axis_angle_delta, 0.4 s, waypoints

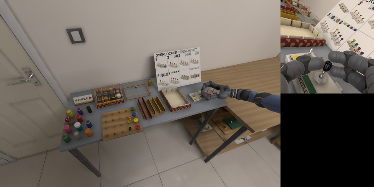R 829 -416 68, 39 89 -22, 88 -30 36, 7, tips 0 -16 159, 15 10 159, -15 15 160. Base. Head 4 43. Camera 138 -3 654, 72 6 -69, 7 -100 -1

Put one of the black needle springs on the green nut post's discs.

position: 0.0 0.0 -0.6; gripper: 0.3; thumb: 0.0 0.1 -0.1; index: 0.0 0.0 0.0; middle: 0.0 -0.4 -0.2
head: -0.1 0.0
